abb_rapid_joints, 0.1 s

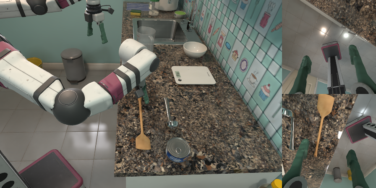R joints 13 79 85 -98 98 -45, 374 -452 138, 6 6 -100, -71 70 1, 100. L joints 90 -7 30 -163 112 -149, 522 -73 211, 0 0 -100, 0 -100 0, 100. Torso joints 822. Camera -9 -814 629, 58 48 -66, 67 -74 5
T_ROB_R: MoveAbsJ [12.5,78.9,85.5,-97.9,97.9,-45.4], vmax, fine, tool0;
T_ROB_R: g_MoveTo 100.0;
T_ROB_L: MoveAbsJ [89.8,-6.7,29.9,-163.2,111.7,-148.7], vmax, fine, tool0;
T_ROB_L: g_MoveTo 100.0;
Set_torso [821.8];

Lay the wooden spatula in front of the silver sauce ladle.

Stop;
